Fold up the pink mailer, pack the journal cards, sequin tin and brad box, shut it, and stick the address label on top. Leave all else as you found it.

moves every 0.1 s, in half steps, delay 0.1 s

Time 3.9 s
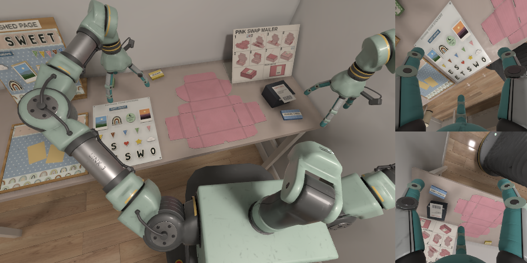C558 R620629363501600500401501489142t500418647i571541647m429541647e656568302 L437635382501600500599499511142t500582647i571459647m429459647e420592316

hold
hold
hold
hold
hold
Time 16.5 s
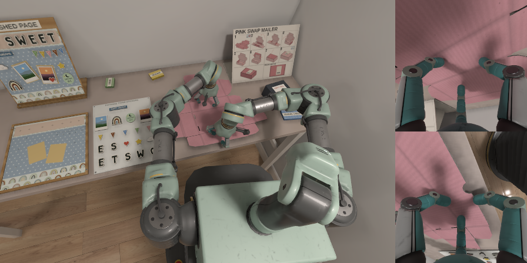C558 R537694367496598517431509428045t500471633i529516635m475515632e608626367 L524697423506598521404512473075t500546646i539478647m461477647e478643355

R505512486520500507500i493496496
R508524473527500508500i493496496
R509524471532500509500 Li510498501
R506532478529500509500i499499500 Li510497501
R500534494523500507500i502501501
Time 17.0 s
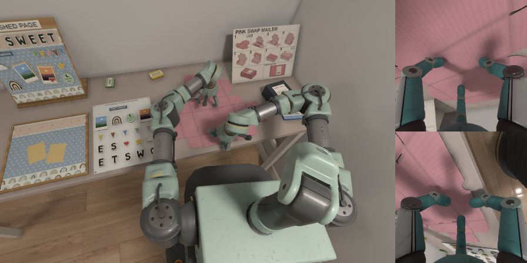C558 R538696364492595532430517430040t500471633i522513631m475515632e609625367 L524697423506598521404511473075t500546646i539477646m461477647e478643355

R494526513i503502502 Lt500501501
R492512527 L500530497
R490502536 Li510497502
R492492533
R493476526496500499500 Li511497502
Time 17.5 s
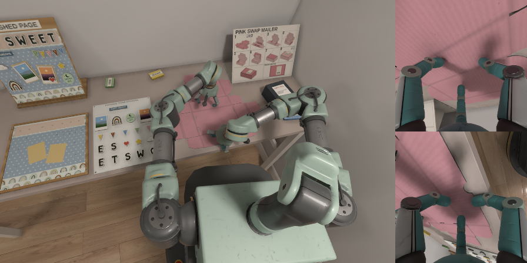C558 R537699367489592539430521432042t500471633i525514632m475515632e607628367 L524697423505598522404511473075t500546646i539477646m461477647e478643355

R497470513493500499500i501500501
R498474506
hold
hold
Li512497502
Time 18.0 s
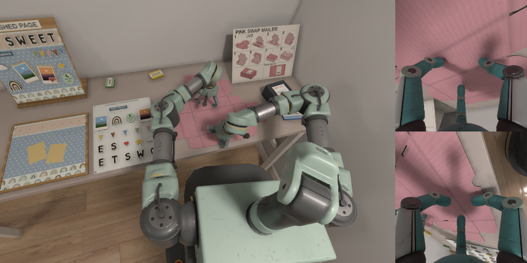C558 R537696370490593536430519431042t500471633i525514633m475515632e608626367 L524697423505598522404511473075t500546646i539477646m461477647e478643355

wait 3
R502500501 Lt500502502
R502502504
Li513497503
Lt500502501i513497502
hold
hold
R508506478481500494500 Lt500502500
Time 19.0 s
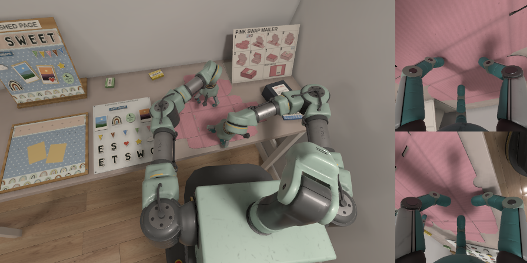C558 R537696370490593536430519431042t500471633i525514633m475515632e609626367 L524697423505598522404511473075t500546647i539478647m461477647e478643355

R514514459465500488500 Li514496502
R514526459462500488500e500516500
R507534477470500492500
R501530496
R498524506 Li514495502
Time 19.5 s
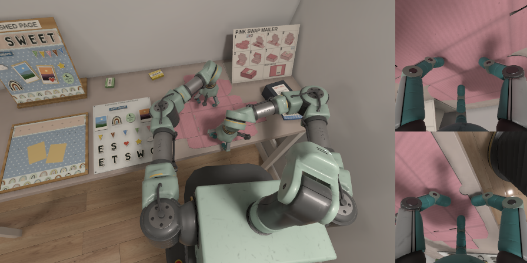C558 R539700364495598519431510428042t500471633i525514633m475515632e609628367 L524697423506598521404511473075t500546647i539478647m461477647e478643355

R495510514 Li515495501
R494504519
R494502519
R495500514i500501501 Li515495501
hold
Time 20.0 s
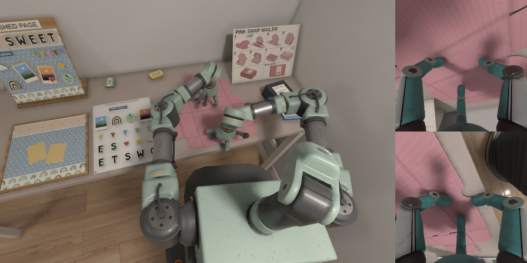C558 R538702366495599516431508428043t500471633i527515632m475515632e609630367 L524697423506597522404511473075t500546647i539477647m461477647e478643355

hold
Ri497499501
Ri496499500 Li516494501
Ri495499500
Ri494498500
hold
R498502509i493498500
R496500510
R496498510i493498500
R496494510i492497500 Li517494501
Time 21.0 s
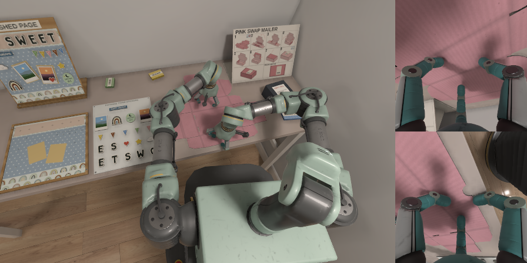C558 R538702367496599516431508428044t500471633i528516633m475515632e609630367 L524697423505597522404511473075t500546647i539477646m461477647e478643355

R498490509
R498482509i490496498
R498472509
R496456510i489495496 Lt500503501
R495444512i488494495
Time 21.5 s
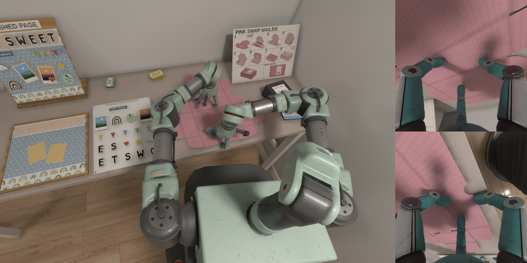C558 R538700367496599516431508428045t500471633i529517636m475515632e609629367 L524697423505598522405511473075t500546647i539477646m461477647e478643355

R494444513i487493494
R494456513i487493493 Li518494501
R495474512i486493493
Ri486493492
hold
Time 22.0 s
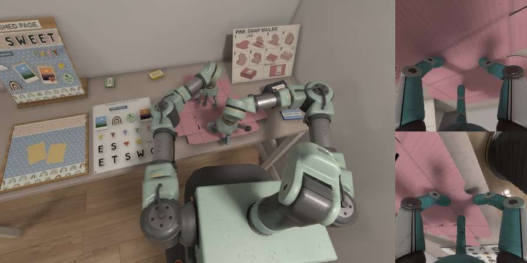C558 R538691368496599516431508428045t500471633i528516634m475515632e609623366 L524697423505597522404511473075t500546647i539477646m461477647e478643355

R496496510i486493492 Li518493501
Ri486493492
Ri486493493 Lt500504501
Ri486493493 Li519493501
R496500510i486492493
R496510507506500502500i485492493
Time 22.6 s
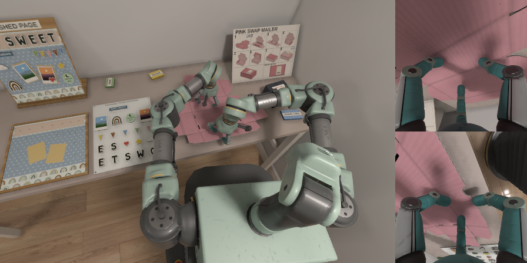C558 R538691368496599516431508428044t500471633i527516633m475515632e609623366 L524697423505597522404511473075t500546647i539477646m461477647e478643355

R499522502510500504500 Lt500504500
R500528497513500503500
R502526494517500505500i485492493
R505518486523500507500
R506510478527500508500 Lt500504501
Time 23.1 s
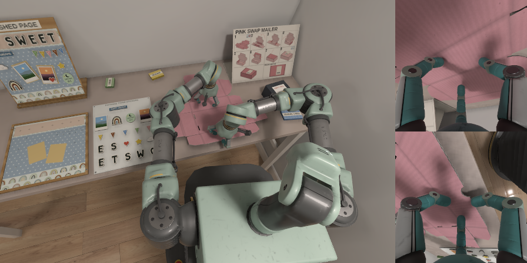C558 R538695366494598521431512429041t500471633i524514632m475515632e609625366 L524697423506597522405512473075t500546646i539477646m461477647e478643355

R504504480523500507500 Li520493501
Ri493496496
Ri497499499
Ri508505505 Li520492500
Ri511506506
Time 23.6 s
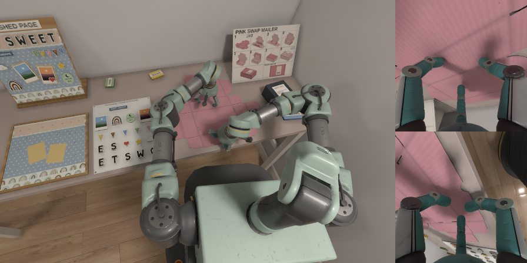C558 R539696364491594533430518430033t500471633i513509627m475515632e609625367 L524697423506598521405512473076t500546646i540477646m461477647e478643355

Ri510505504
R500502500493500499500t500498500i508504502m498501500
R500508503481500494500
R499516504473502492500
R498526509473502492500 Lt500505502i520492501
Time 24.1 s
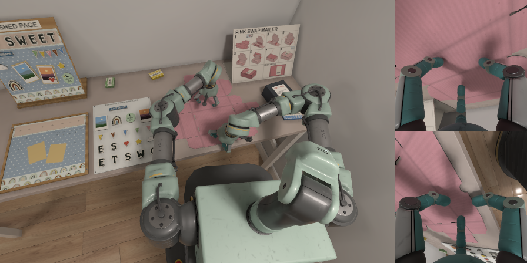C558 R539696364492596528431515430045t500469633i526515632m473515632e609626367 L524697423506597522405512472076t500546646i540477646m461477647e478643355

R496526507478500494500
hold
hold
R500502500
Li515494501
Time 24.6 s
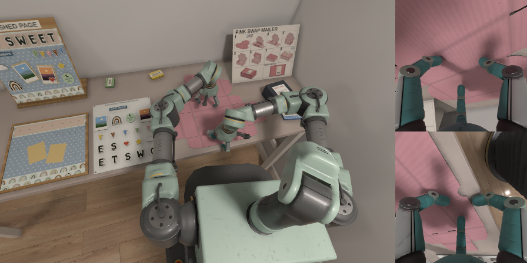C558 R539700364496599517431509428046t500469633i527516632m473516632e609629367 L524697423506598521404511473079t500546647i544476647m461477647e478643355

Lt500502500i509496501m501501500
R502500501 Lt500496499i495502500m506503499
R500506506e500496500 Lt500491498i486507499m511506498
R498512511e499504502 Lt500487498i481510498m514508497
R494512519e496504502 Lt500490499i483510499m507504498
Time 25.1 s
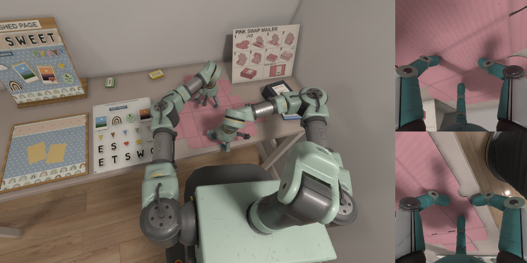C558 R539701364496598517431509428046t500469633i527516632m473516632e609629367 L524697423506598521404512474072t500543646i544474645m468481646e478643355

R493508523 Lt500496500i489508500m499500500
R493504520 Lt500500501i499502501m494497501
R495502514 Lt500502502i503500502m493496502
R497502513i499499501 Lt500503502i504499502m494496502
R496500510 Li505498502m495497501
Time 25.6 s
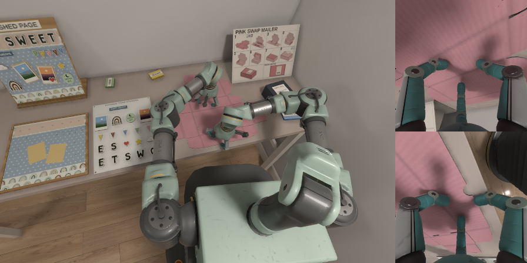C558 R538702367496599516431509428048t500469633i529517632m473516632e608630367 L524698423504598522404510473061t500541645i531481645m467481646e478643355

R498498509i497498501 Lt500503501i506497502
R498496509i495497501 Lm497499500
R499492507 Lt500504501i507497502m498499500
R499486507i493496500 Li507496502
R498476506i492495499 Lm499499500
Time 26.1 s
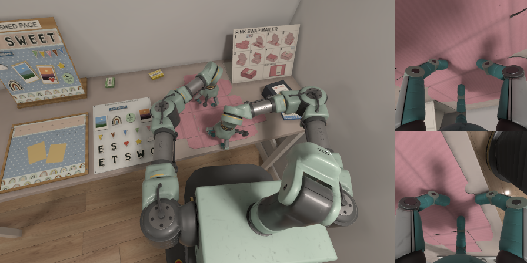C558 R538701368496599516431509428050t500469633i531518634m473516632e608629367 L524698423504598522404510473065t500542645i532482644m463479646e478643355

R498464506i492494497
R496448510i491494496 Lm499499500
R497434513i490493495
R494426519i489493495
R492422522
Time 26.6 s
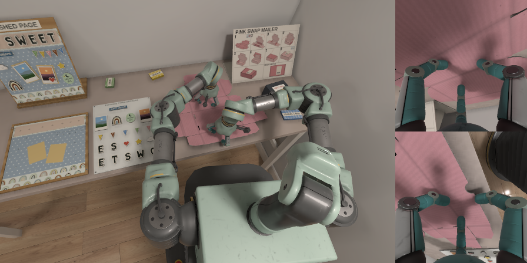C558 R538693368496599516431509428049t500469633i531518635m473516632e608624367 L524698423504598522404510473066t500542645i531482644m462478646e478643355

R492424527i488493494
R491430529i487493494
R492448525i487493493
R493466520i487492494
hold
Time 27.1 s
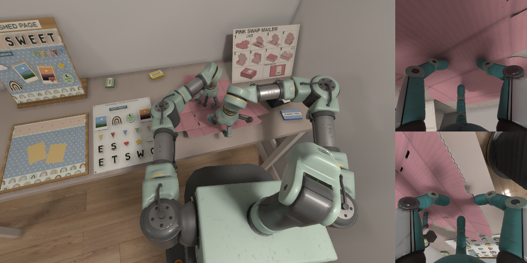C558 R537680372496599516431509428048t500469633i529516632m473516632e608615366 L524698423504597522404510473066t500542645i531482644m462478646e478643355

Ri488493495
Ri488494495
Ri488494496
Ri488494496
hold
R498510506i488494497
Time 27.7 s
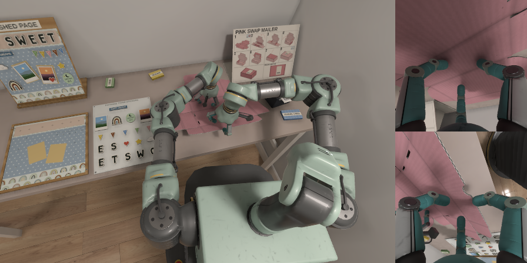C558 R536678372496599516431509428046t500469633i527515631m473516632e608614365 L524698423504597522404510473066t500542645i531482644m462478646e478643355

R500524500
R501538493
R502546491
R501542493i488494497 L498526499
R500536497
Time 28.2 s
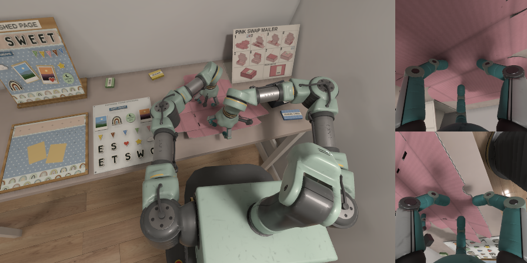C558 R537684370496599516431509428047t500469633i527515632m473516632e608617366 L524698423504597522404510473066t500542645i531482644m462478646e478643355

R500524500
hold
R498506506
Ri488494495
hold
